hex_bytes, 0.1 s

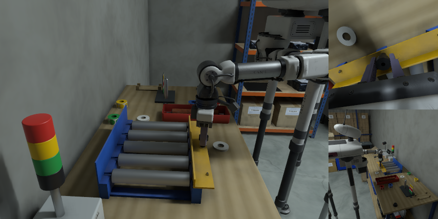R 133 408 658, 1 100 0, -22 1 -97, 31. Base. Camera 500, 0 42 91, 100 -1 0

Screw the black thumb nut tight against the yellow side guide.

800800800800809AA6FFF800800800
